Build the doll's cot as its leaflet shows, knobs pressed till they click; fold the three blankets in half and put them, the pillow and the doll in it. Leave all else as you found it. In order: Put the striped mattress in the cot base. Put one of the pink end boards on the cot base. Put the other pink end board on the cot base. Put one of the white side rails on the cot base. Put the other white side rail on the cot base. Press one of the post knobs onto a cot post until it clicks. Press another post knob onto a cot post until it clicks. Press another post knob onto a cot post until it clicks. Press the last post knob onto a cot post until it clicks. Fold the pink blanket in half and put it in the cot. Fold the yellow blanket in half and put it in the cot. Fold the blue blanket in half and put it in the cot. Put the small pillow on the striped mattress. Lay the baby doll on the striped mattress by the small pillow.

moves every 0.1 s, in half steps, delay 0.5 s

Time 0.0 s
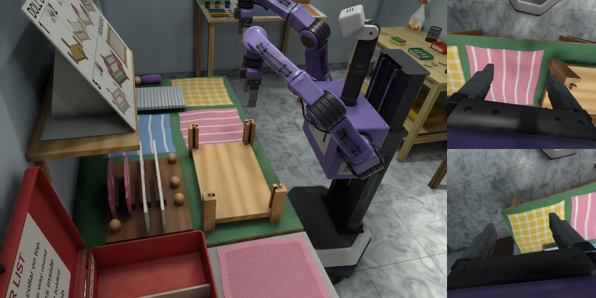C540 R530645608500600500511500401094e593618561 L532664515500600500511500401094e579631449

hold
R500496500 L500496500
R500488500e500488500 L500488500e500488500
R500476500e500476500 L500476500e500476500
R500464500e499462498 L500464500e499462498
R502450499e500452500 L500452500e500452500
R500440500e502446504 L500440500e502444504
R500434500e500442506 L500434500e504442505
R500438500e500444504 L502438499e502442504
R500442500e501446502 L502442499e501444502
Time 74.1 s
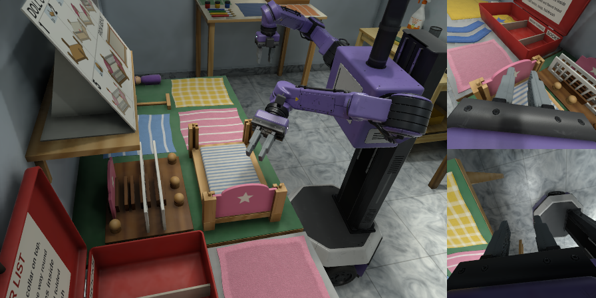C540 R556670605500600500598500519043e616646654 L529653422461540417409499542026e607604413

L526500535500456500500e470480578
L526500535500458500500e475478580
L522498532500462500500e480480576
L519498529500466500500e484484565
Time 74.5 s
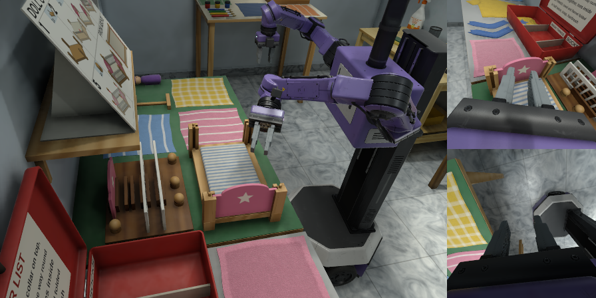C540 R556670605500600500598500519043e616646654 L534653428486541410401499515026e600600425

L514500522500474500500e490490552
L511500515500480500500e493494540
Le497496523
L503500503
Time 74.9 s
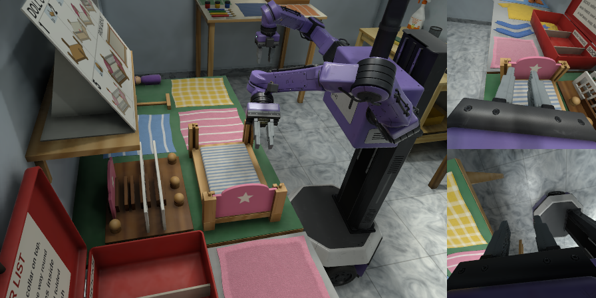C540 R556670605500600500598500519043e616646654 L538653434509541409400500490026e595597438

hold
hold
hold
R500510500e500510500 L500508500e502510499
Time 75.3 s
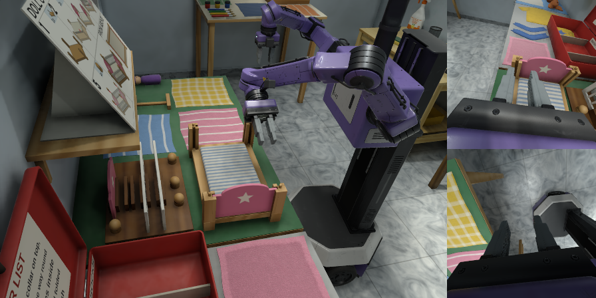C540 R556670605500600500598500519043e616646654 L540653437520541411403500477026e594595445

R500522500e500522500 L500522500e502522499
R500532500e500532500 L500532500e502532499
R500528500e500530500 L500528500e500530500
Le500518500
hold
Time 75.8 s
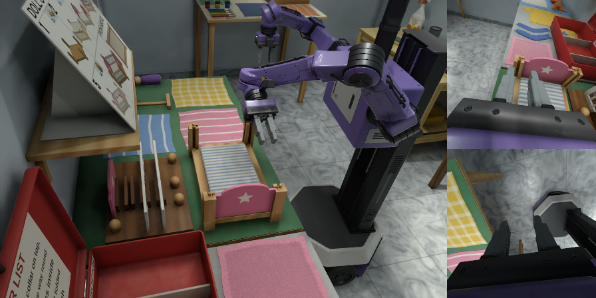C540 R556670605500600500598500519043e616646654 L540653437521541411403499477026e594595446

hold
hold
L500502500
hold
